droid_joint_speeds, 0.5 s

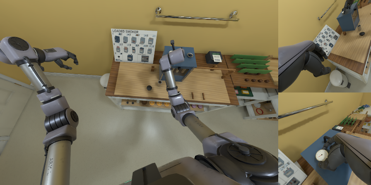R joints 27 10 90 -25 -81 101, 630 -434 288, 66 5 -75, -2 -100 -8, 23, tips 15 20 124, 23 72 125, 5 45 63, -12 43 55, -28 40 51. L joints 59 9 69 43 -102 -46, 682 239 379, 6 -8 -100, -53 84 -10, 28, tips 15 -25 125, 22 -69 126, 5 -68 125, -11 -41 66, -27 -38 59. Torso joints 611. Base. Camera 213 -19 839, 34 -12 -93, -33 -94 0

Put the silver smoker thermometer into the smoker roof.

[0.00, 0.00, 0.00, 0.00, -0.01, 0.00, 0.73, -0.006, -0.036, 0.006, 0.002, 0.032, 0.006, 0.000, 0.000, 0.000, 0.000, 0.000, 0.000, 0.000, 0.000, 0.000, 0.00, 0.00, 0.00, 0.00, 0.00, 0.00, 0.71, 0.000, 0.000, 0.000, 0.000, 0.000, 0.000, 0.000, 0.000, 0.000, 0.000, 0.000, 0.000, 0.000, 0.000, 0.000, 0.000, 0.000, 0.000, 0.000]
